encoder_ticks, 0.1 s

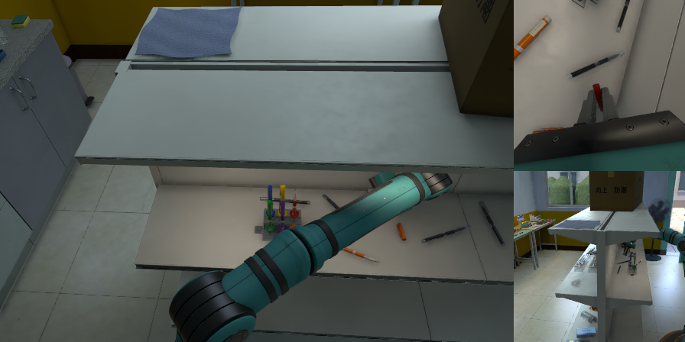R joints 20 12 85 30 90 3, 756 -137 57, 8 50 -86, 41 77 49, 12. Base. Camera 69 -292 923, 53 41 -74, 58 -82 -4
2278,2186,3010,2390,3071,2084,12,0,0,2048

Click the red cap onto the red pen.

2308,2142,3069,2562,3097,1826,0,0,0,2048
